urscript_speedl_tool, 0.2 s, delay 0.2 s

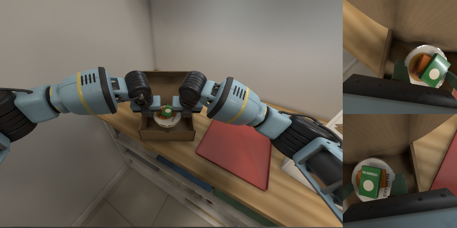R 54 406 398, -5 94 34, 100 6 -1, 0. L -91 407 402, 6 94 34, 100 -6 0, 0. Base. Head 0 45. Camera 493, 0 71 71, 100 0 0

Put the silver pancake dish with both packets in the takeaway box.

speedl(in_tool([-0.030, 0.006, 0.083, 0.00, 0.00, 0.00]), a=5) # right
rq_move(254) # right
speedl(in_tool([-0.030, -0.008, 0.087, 0.00, 0.00, 0.00]), a=5) # left
rq_move(255) # left
set_base([0.000, 0.000, 0.00])
set_head([0.00, 0.00])
